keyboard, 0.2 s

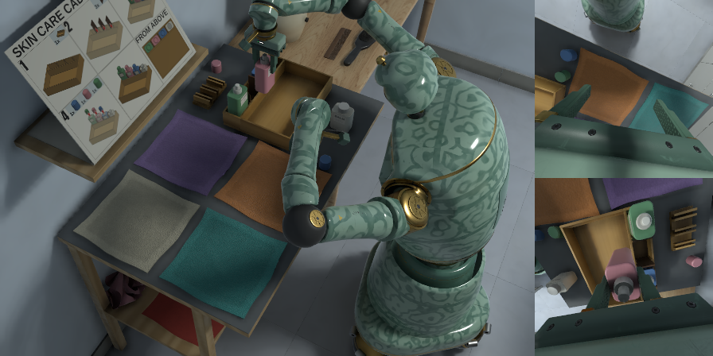R 3 1291 1404, 1 100 -1, -88 1 47, 43. L 110 1294 1017, 0 100 0, -31 0 -95, 110. Base. Camera 1481, 1 79 61, 100 -1 0

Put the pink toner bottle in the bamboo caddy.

R> a26 f1 w14 x6
